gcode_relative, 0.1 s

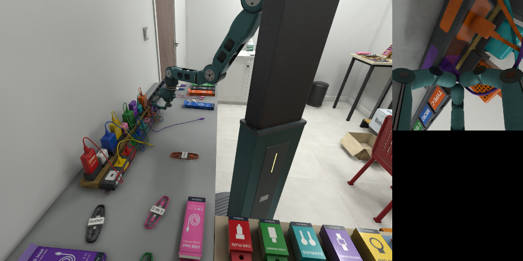R 506 332 56, 40 64 -65, 33 56 76, 7, tips 0 -11 135, 10 6 135, -10 6 135. Base. Camera -633 549 580, 78 -34 -53, -39 -92 1

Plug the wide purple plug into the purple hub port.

G91 G1 X0.0 Y0.0 Z0.0 A0.0 B0.0 C0.0 S18.6
